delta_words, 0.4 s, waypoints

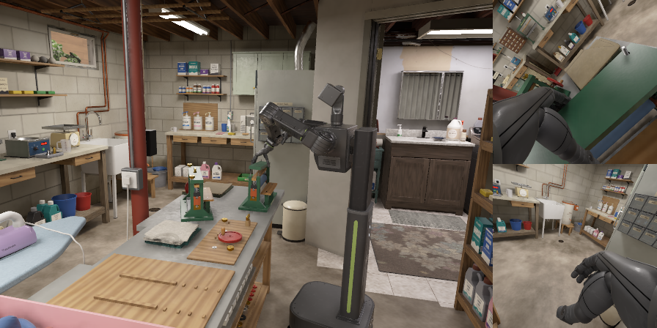R 266 356 2543, -46 88 -10, -33 -7 94, 47, tips 13 10 105, 18 69 106, 4 69 106, -11 69 102, -23 71 92. L 98 438 2070, 4 99 -11, 96 -7 -27, 81, tips 12 9 103, 18 -88 105, 3 -89 105, -11 -90 102, -24 -86 87. Base. Camera 667, 0 20 98, 100 -2 0

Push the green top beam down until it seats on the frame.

R left 10 up 8 near 26 tipaway 1 ccw 4 tipright 1 open 12t500492500i500508500m500508500r500509500l500508498 L up 18 near 3 tipleft 1t500500500i500500501m500500500r500499500l500499500 B500500500
